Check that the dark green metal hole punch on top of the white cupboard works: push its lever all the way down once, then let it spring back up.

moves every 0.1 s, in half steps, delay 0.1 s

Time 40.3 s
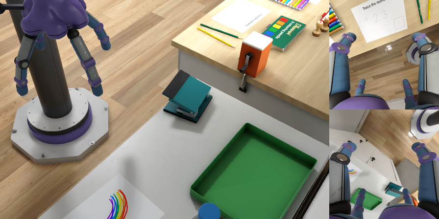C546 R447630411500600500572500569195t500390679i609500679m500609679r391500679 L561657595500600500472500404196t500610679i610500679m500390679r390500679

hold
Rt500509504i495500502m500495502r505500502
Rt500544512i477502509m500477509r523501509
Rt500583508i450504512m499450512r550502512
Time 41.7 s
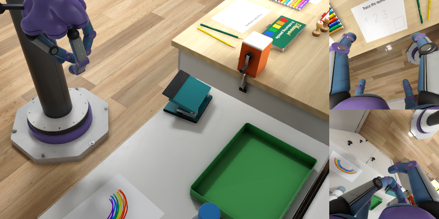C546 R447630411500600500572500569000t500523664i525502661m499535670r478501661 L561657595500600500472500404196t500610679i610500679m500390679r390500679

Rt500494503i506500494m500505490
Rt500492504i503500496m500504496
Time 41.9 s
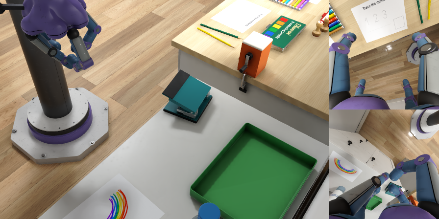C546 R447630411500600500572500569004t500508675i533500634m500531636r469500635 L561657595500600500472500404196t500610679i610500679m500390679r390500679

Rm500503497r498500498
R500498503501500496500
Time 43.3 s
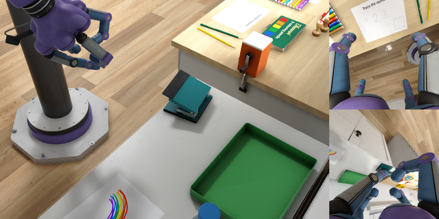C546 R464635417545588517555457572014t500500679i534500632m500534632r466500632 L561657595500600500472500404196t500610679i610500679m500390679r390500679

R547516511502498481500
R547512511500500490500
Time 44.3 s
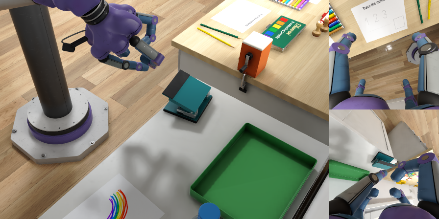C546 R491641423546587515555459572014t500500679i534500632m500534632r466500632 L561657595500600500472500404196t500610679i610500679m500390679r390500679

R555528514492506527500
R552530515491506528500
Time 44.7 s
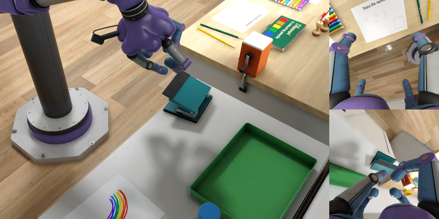C546 R504648427527596508565475572014t500500679i534500632m500534632r466500632 L561657595500600500472500404196t500610679i610500679m500390679r390500679

R541532516491506531500
R532530517491506528500
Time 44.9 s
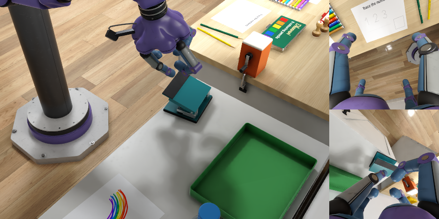C546 R508651429516599506568485571014t500500679i534500632m500534632r466500632 L561657595500600500472500404196t500610679i610500679m500390679r390500679

R523524513493506522500
R515520509494504518500
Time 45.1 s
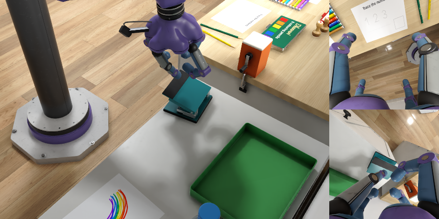C546 R511654431506600503571493571014t500500679i534500632m500534632r466500632 L561657595500600500472500404196t500610679i610500679m500390679r390500679

R509512505494502511500
hold
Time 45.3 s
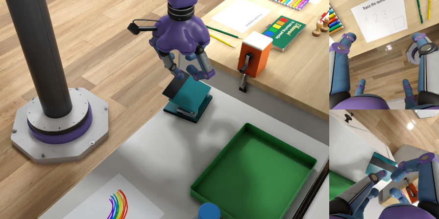C546 R512655432502600502572498570014t500500679i534500632m500534632r466500632 L561657595500600500472500404196t500610679i610500679m500390679r390500679

hold
hold
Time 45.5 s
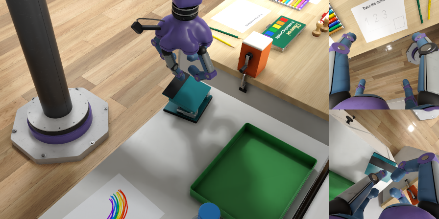C546 R513656432500600500572500570014t500500679i534500632m500534632r466500632 L561657595500600500472500404196t500610679i610500679m500390679r390500679

hold
R498504499
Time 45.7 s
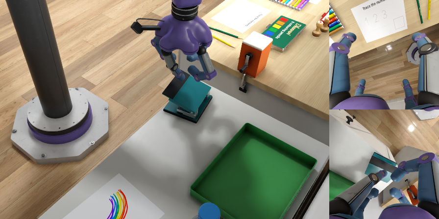C546 R513656432500600500572500570014t500500679i534500632m500534632r466500632 L561657595500600500472500404196t500610679i610500679m500390679r390500679

R497508500
R497510500
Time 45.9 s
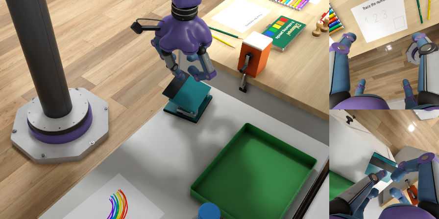C546 R513657432500600500572500570014t500500679i534500632m500534632r466500632 L561657595500600500472500404196t500610679i610500679m500390679r390500679

R499510502
R499512502
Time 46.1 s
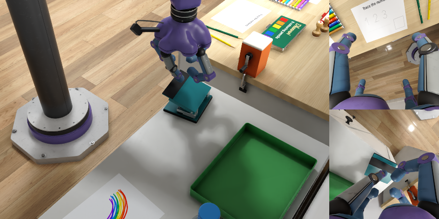C546 R512658432500600500572500570014t500500679i534500632m500534632r466500632 L561657595500600500472500404196t500610679i610500679m500390679r390500679

R498512503
R496512502
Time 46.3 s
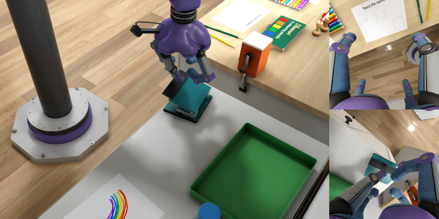C546 R512659432500600500572500570014t500500679i534500632m500534632r466500632 L561657595500600500472500404196t500610679i610500679m500390679r390500679

R497512500
R500512500
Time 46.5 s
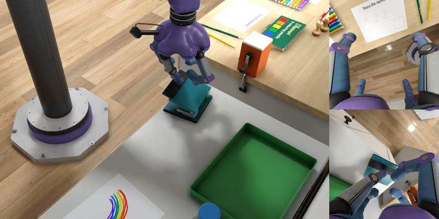C546 R512660432500600500572500570014t500500679i534500632m500534632r466500632 L561657595500600500472500404196t500610679i610500679m500390679r390500679

R500510500
R499512502
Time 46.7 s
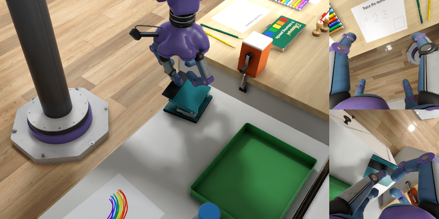C546 R512661432500600500572500570014t500500679i534500632m500534632r466500632 L561657595500600500472500404196t500610679i610500679m500390679r390500679

R497512500
R499512502
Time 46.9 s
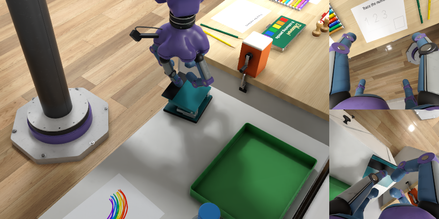C546 R512662432500600500572500570014t500501678i534500632m500534632r466500632 L561657595500600500472500404196t500610679i610500679m500390679r390500679

R499514502
R499516502t500499501
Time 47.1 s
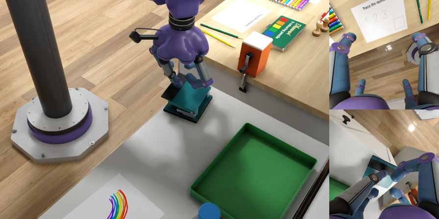C546 R512663432500600500572500570014t500501678i534500632m500534632r466500632 L561657595500600500472500404196t500610679i610500679m500390679r390500679

R499516502t500498501
R499514502
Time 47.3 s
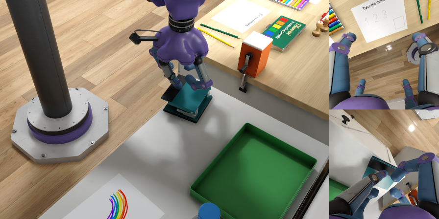C546 R511665432500600500572500570013t500501678i534500632m500534632r466500632 L561657595500600500472500404196t500610679i610500679m500390679r390500679

R499516502
R499518502
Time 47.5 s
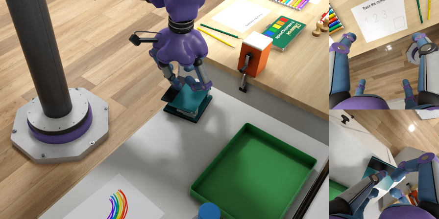C546 R511665432500600500572500570013t500501678i534500632m500534632r466500632 L561657595500600500472500404196t500610679i610500679m500390679r390500679

R499518502t500497502
R499518502
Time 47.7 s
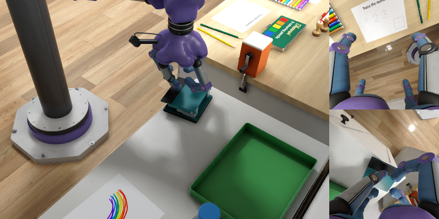C546 R511666432500600500572500570013t500501678i534500632m500534632r466500632 L561657595500600500472500404196t500610679i610500679m500390679r390500679

R498520503t500496502
R498524503
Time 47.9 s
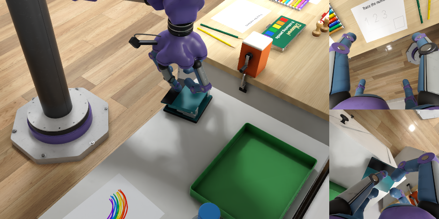C546 R511667432500600499572500570012t500502678i534500632m500534632r466500632 L561657595500600500472500404196t500610679i610500679m500390679r390500679

R502500501t500494503
Rt500493504
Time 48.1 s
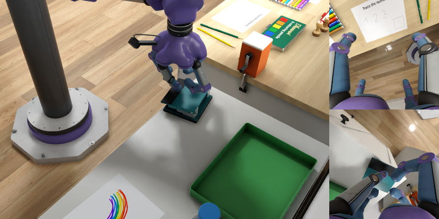C546 R511667432500600499572500570012t500503677i534500632m500534632r466500632 L561657595500600500472500404196t500610679i610500679m500390679r390500679

Rt500493503
Rt500494503
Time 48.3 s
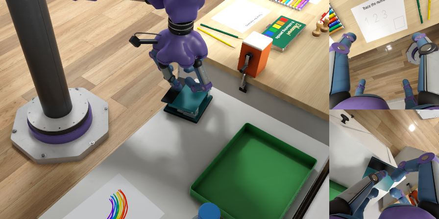C546 R512666432500600500572500570014t500501678i534500632m500534632r466500632 L561657595500600500472500404196t500610679i610500679m500390679r390500679

hold
hold
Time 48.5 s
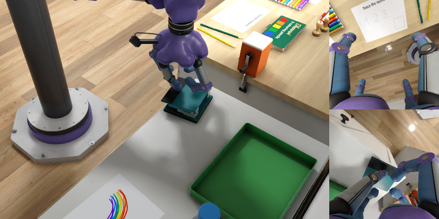C546 R512666432500600500572500570014t500501678i534500632m500534632r466500632 L561657595500600500472500404196t500610679i610500679m500390679r390500679

R499496502
R497482500t500494503
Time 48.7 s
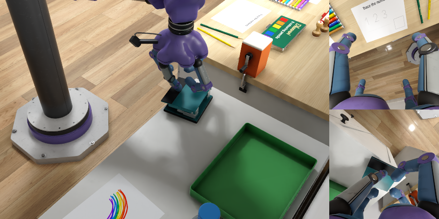C546 R512666432500600500572500570014t500500678i534500632m500534632r466500632 L561657595500600500472500404196t500610679i610500679m500390679r390500679

R497474500
R497474500
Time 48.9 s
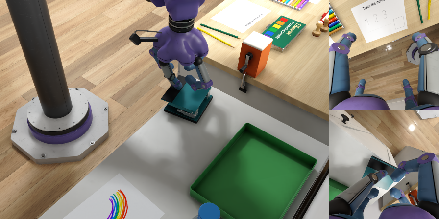C546 R511663433500600500572500570016t500499679i534500632m500534632r466500632 L561657595500600500472500404196t500610679i610500679m500390679r390500679

R500472500
R500472500
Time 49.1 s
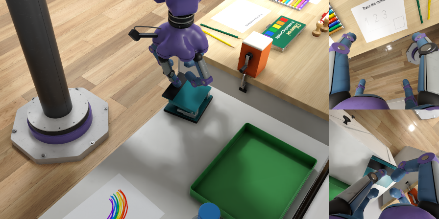C546 R511660433500600500572500570019t500496681i534500632m500534632r466500632 L561657595500600500472500404196t500610679i610500679m500390679r390500679

R500470500
R500468500t500504498
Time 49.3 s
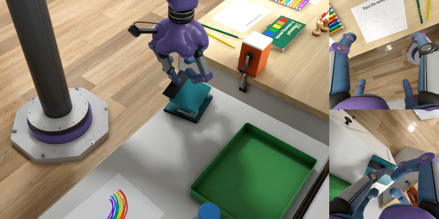C546 R511658433500600500572500570020t500495681i534500632m500534632r466500632 L561657595500600500472500404196t500610679i610500679m500390679r390500679

R495460504t500505498
R491452508
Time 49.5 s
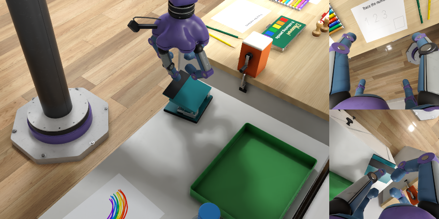C546 R511654433500600500572500570018t500497680i534500632m500534632r466500632 L561657595500600500472500404196t500610679i610500679m500390679r390500679

R484444518t500502499
R475440526
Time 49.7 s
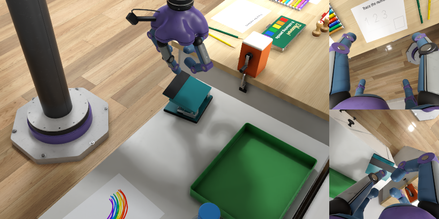C546 R510648434501600500572500570015t500499679i534500632m500534632r466500632 L561657595500600500472500404196t500610679i610500679m500390679r390500679

R467442533
R466450534
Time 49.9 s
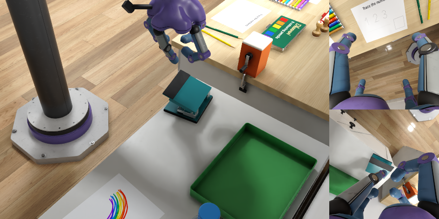C546 R507641437501600499572500570015t500500679i534500632m500534632r466500632 L561657595500600500472500404196t500610679i610500679m500390679r390500679

R475466529
R489484514
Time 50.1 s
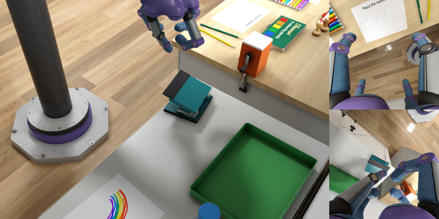C546 R503636441501600499572500570015t500500679i534500632m500534632r466500632 L561657595500600500472500404196t500610679i610500679m500390679r390500679

hold
hold
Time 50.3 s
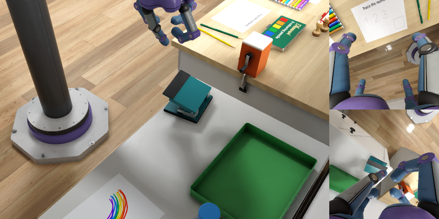C546 R503635442501600499572500570015t500500679i534500632m500534632r466500632 L561657595500600500472500404196t500610679i610500679m500390679r390500679

hold
R500500500
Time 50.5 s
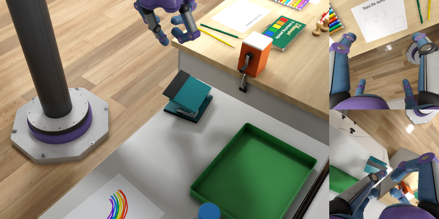C546 R503635442500600500572500570015t500500679i534500632m500534632r466500632 L561657595500600500472500404196t500610679i610500679m500390679r390500679

hold
hold
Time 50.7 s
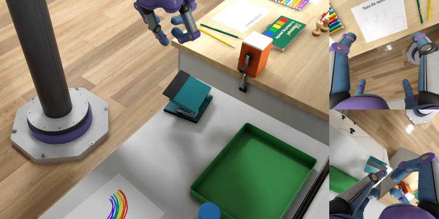C546 R503635442500600500572500570015t500500679i534500632m500534632r466500632 L561657595500600500472500404196t500610679i610500679m500390679r390500679

hold
hold
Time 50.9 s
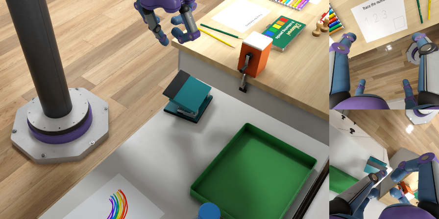C546 R502635442500600500572500570015t500500679i534500632m500534632r466500632 L561657595500600500472500404196t500610679i610500679m500390679r390500679

hold
hold
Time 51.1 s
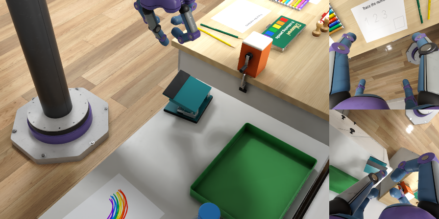C546 R502635442500600500572500570015t500500679i534500632m500534632r466500632 L561657595500600500472500404196t500610679i610500679m500390679r390500679

hold
hold
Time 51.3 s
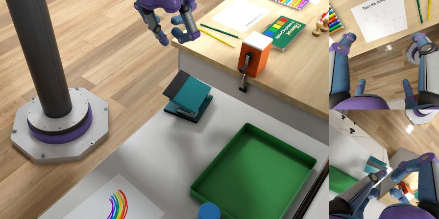C546 R502635442500600500572500570015t500500679i534500632m500534632r466500632 L561657595500600500472500404196t500610679i610500679m500390679r390500679

done
